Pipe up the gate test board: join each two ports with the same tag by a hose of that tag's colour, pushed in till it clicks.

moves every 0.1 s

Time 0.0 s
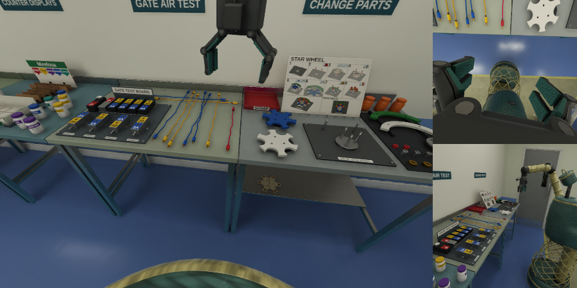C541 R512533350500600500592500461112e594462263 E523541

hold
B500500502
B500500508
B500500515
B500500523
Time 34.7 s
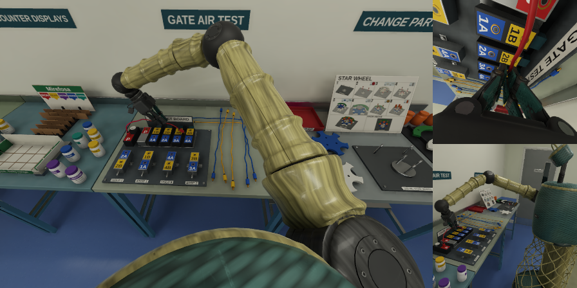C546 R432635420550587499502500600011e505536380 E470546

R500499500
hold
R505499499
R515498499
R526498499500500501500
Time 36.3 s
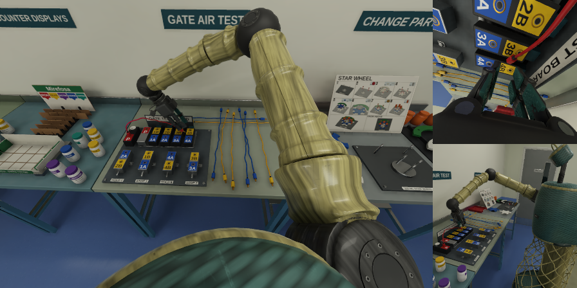C546 R456638419548587500501500600028e528530383 E470546

R497500501499505494500
R494501503498510488500
R491502504498512485500
R492503503498511486500
R496508501499507491500e477519499
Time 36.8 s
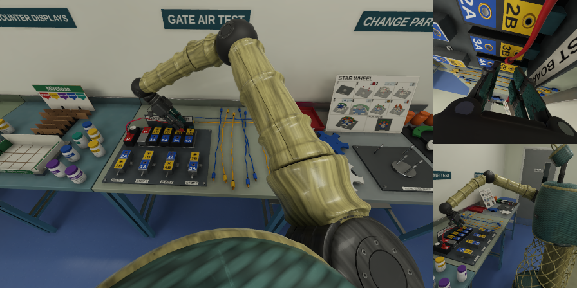C546 R453639421564576488517501599028e512537382 E470546

R500514500
R500512500
R499505500
hold
R500499499
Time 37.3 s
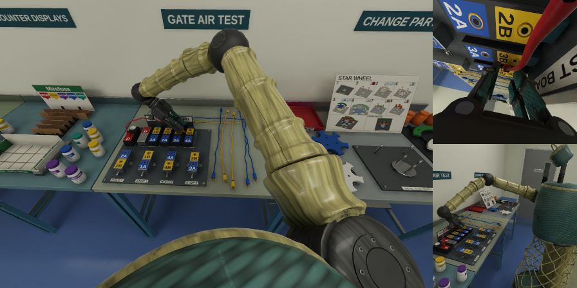C546 R453643421566574487519501598028e509541382 E470546

R501500499500500500472
hold
hold
hold
hold
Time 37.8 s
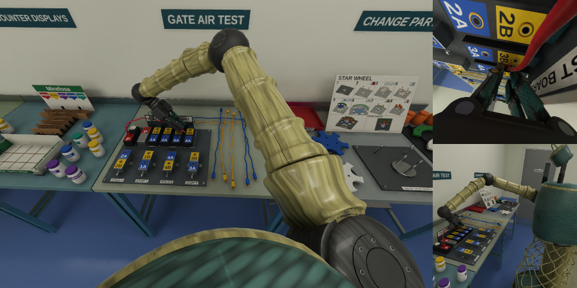C546 R453643421566574487519501598015e509541382 E470546

hold
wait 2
R499490500501502504500
R499479500502504508500
R496471500503506512500e528479501
R492470500504507514500e530480501
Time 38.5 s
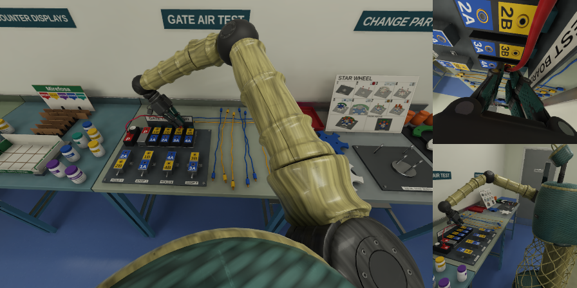C546 R452637421559580486523500597015e517535383 E470546

R484471501504508515500e525483500
R479475501504508515500e520486499
R475480501505508514500e515490499
R472483501506508514500
R470489502506508515500
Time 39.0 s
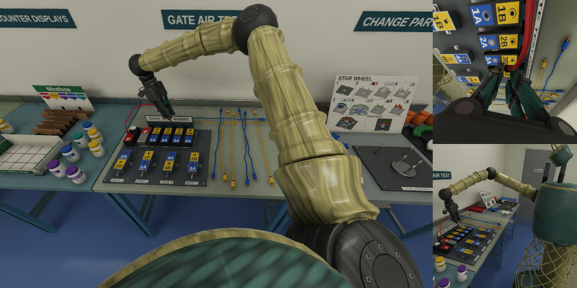C546 R440623422530595488539499592015e526528382 E470546

R469493502507508515500
R468498502507508514500
R467502501508508514500e502502501
R468507501508507514500
R470512501509507514500
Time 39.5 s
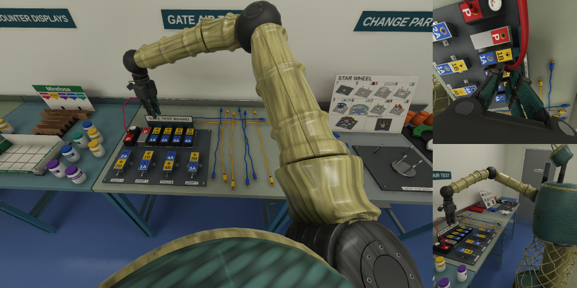C546 R423623423503600499552499585015e527527382 E470546

R473517501509508513500
R476522500509508513500
R482526500509507512500e501505502
R489527499509507511500e502504502
R495523499507505508500
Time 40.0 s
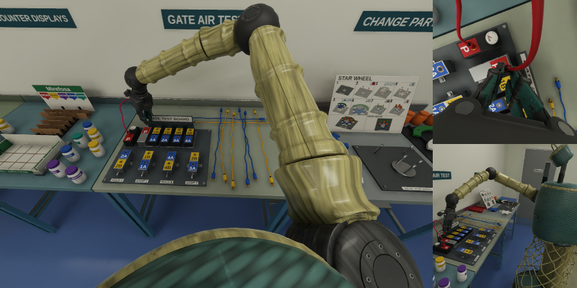C546 R411634423482597516564499576015e527528382 E470546

R498517499505503505500
R500509499503502503500
R500503499
hold
hold
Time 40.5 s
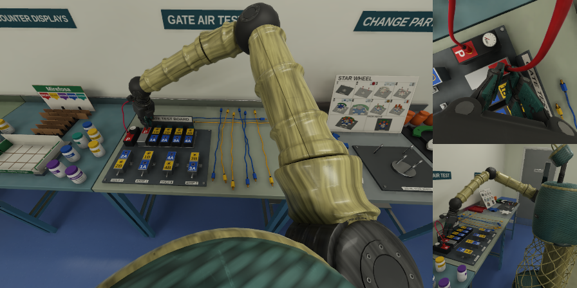C546 R411639423477595521567499574015e526528382 E470546

hold
hold
R500500499
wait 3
R499504498
R498508497
R498509498
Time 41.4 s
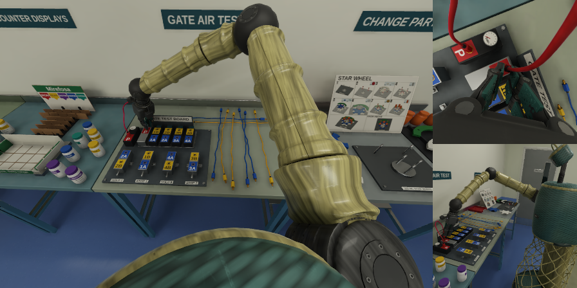C546 R410641422477595522567499574015e525528382 E470546

R499507499
R500506499499500500500
R500506499
R500507500
R500509500500500499500
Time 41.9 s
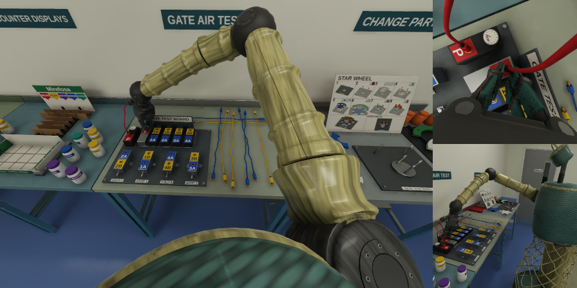C546 R410644422477595521567500574015e525530383 E470546

R500509500
hold
hold
hold
R500510500e500509503
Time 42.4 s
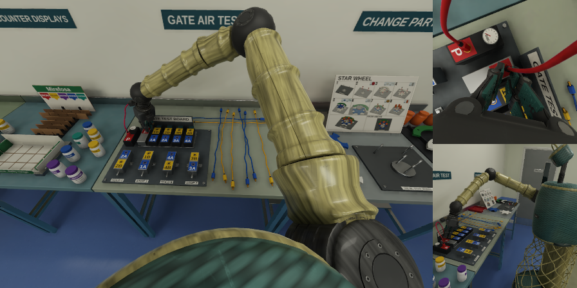C546 R410645422477595522567499574015e524530383 E470546

R501515500
R501520500
R501523500
R501523500
hold
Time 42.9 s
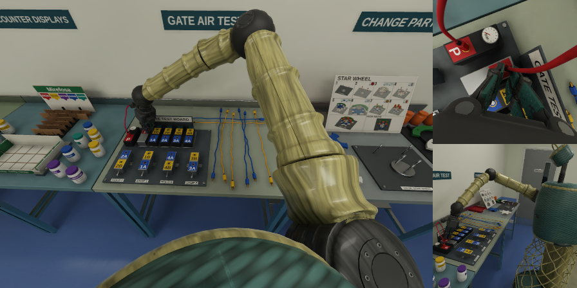C546 R410647423475594523567499574015e524531384 E470546

hold
R501510499
R501503499
R501499499
R501497499
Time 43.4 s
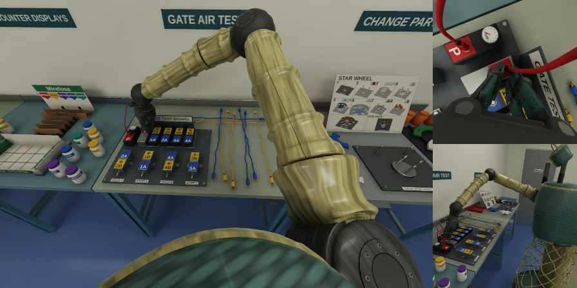C546 R410646422477595521567499574015e525531383 E470546

hold
R501497499
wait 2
R501498499500500500513
R501499499
hold
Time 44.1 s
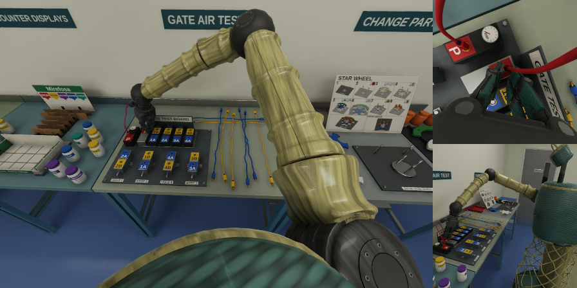C546 R411646422477595521567500575026e524531383 E470546

hold
R499496500
R499491500e503499500
R500483499498502497500e501497499
R502476498495504495500
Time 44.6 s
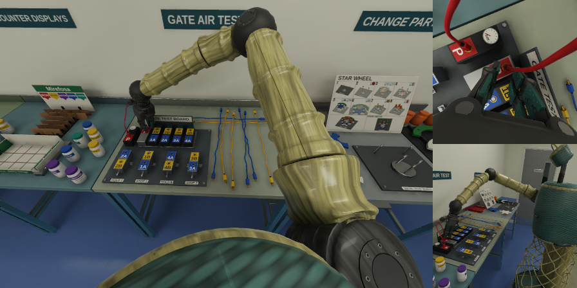C546 R410642422479596520568499574028e525530383 E470546

R504466496492506492500
R508460491490508490500e496485494
R514459486489509490500e501484494
R521463482488509489500e505485494
R528470479486509489500e509488496
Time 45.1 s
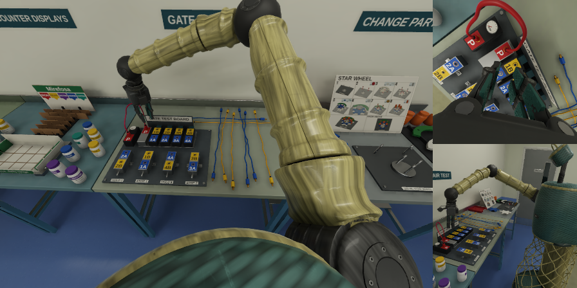C546 R417622416497600504578500563028e526521380 E470546

R532476476486510490500e514489497
R536483473486510490500e518492499
R539488471485509490500e521496501
R540494470484509491500e525499502
R541498471485510492500e528502503
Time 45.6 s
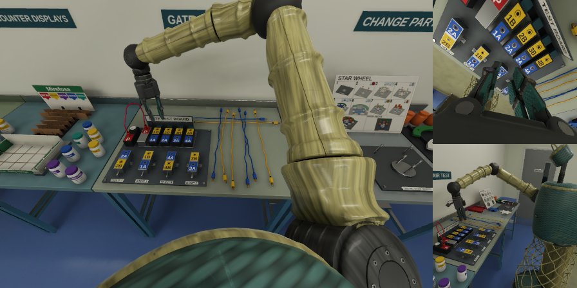C546 R437613402512596476588500548028e537517379 E470546

R543502470484510492500e531506504
R544506469484510492500e532509504
R543510470484509493500e534512504
R543512470483509494500e536515504
R543516471483510495500e537518504
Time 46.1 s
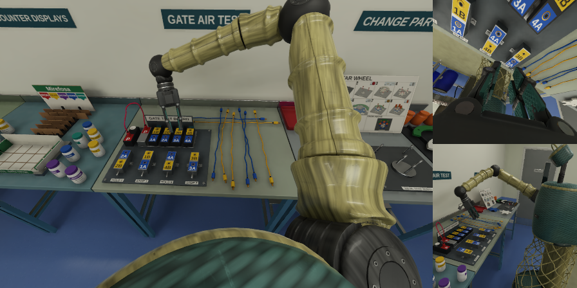C546 R460616385517583447595501531028e556522381 E470546

R543519471483510495500e538521504
R542521472483509495500e538524503
R540523473483509496500e538527502
R538527475483510497500e538530501
R537530476483510498500e536532500
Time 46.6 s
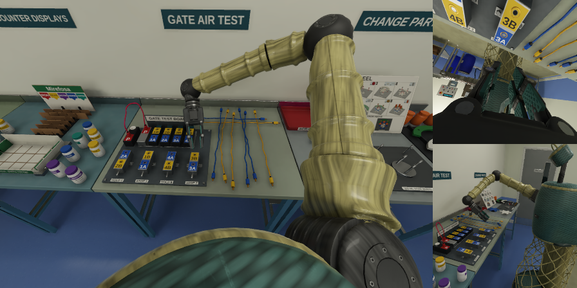C546 R482628371510562422599501513028e577535382 E470546

R534533478482510499500e532535500
R530534482483509499500e527535500
R523534487485509499500e518534501
R516532491486508500500e513531501
R509525495490506500500e506526502
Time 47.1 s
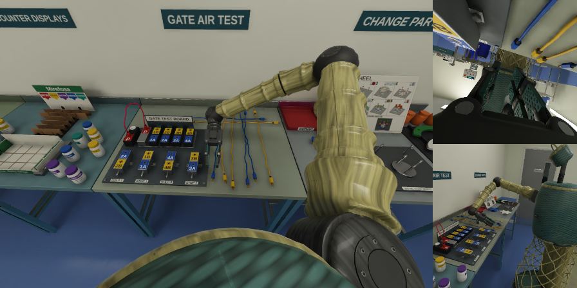C546 R497646362495535407600501495028e590553382 E470546

R504517498493504500500
R501509499
hold
hold
hold
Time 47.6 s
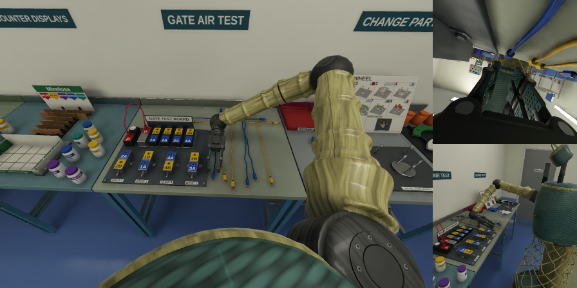C546 R498651361492529405600500492028e590558383 E470546

hold
R498507500500501500494
R498513501
R498514501
R499511500
